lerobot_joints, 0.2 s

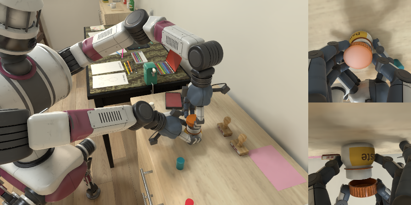R joints 145 -2 62 80 67 22 151, 764 217 871, 53 63 -57, -77 64 0, 55, tips 0 -40 145, 23 78 144, 0 33 146, -23 79 145. L joints 155 24 56 62 -56 -87 151, 768 224 926, 0 0 -100, 53 -85 0, 47, tips 0 30 144, 23 -26 146, 0 -35 147, -23 -25 146. Torso joints 32. Camera 896 -297 1391, -38 70 -61, 88 48 0
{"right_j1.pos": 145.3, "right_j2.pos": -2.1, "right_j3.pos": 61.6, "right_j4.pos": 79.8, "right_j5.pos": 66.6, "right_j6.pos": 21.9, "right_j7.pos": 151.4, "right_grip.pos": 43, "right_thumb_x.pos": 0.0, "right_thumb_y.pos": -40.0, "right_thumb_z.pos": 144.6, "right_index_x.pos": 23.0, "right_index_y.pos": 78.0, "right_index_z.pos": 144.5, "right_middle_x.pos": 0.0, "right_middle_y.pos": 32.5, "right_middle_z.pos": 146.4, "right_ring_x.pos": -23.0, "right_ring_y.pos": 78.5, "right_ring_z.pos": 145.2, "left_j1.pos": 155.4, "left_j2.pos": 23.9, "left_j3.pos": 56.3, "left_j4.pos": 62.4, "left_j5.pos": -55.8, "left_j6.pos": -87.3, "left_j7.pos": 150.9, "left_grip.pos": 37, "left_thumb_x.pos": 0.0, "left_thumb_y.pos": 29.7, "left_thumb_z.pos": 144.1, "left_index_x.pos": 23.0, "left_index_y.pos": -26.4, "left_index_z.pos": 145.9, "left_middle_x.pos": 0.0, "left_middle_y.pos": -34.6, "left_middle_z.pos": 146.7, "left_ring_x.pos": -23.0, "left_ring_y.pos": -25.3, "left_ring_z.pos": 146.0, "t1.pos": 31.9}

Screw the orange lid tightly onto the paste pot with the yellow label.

{"right_j1.pos": 145.3, "right_j2.pos": -2.1, "right_j3.pos": 61.7, "right_j4.pos": 79.8, "right_j5.pos": 66.6, "right_j6.pos": 21.9, "right_j7.pos": 151.4, "right_grip.pos": 32, "right_thumb_x.pos": 0.0, "right_thumb_y.pos": -11.8, "right_thumb_z.pos": 137.9, "right_index_x.pos": 23.0, "right_index_y.pos": 78.1, "right_index_z.pos": 144.4, "right_middle_x.pos": 0.0, "right_middle_y.pos": -6.7, "right_middle_z.pos": 130.5, "right_ring_x.pos": -23.0, "right_ring_y.pos": 78.1, "right_ring_z.pos": 145.4, "left_j1.pos": 155.1, "left_j2.pos": 23.3, "left_j3.pos": 56.3, "left_j4.pos": 61.7, "left_j5.pos": -55.7, "left_j6.pos": -87.3, "left_j7.pos": 150.8, "left_grip.pos": 26, "left_thumb_x.pos": 0.0, "left_thumb_y.pos": 5.5, "left_thumb_z.pos": 135.5, "left_index_x.pos": 23.0, "left_index_y.pos": -14.8, "left_index_z.pos": 143.0, "left_middle_x.pos": 0.0, "left_middle_y.pos": -13.4, "left_middle_z.pos": 141.7, "left_ring_x.pos": -23.0, "left_ring_y.pos": -14.7, "left_ring_z.pos": 142.8, "t1.pos": 31.9}
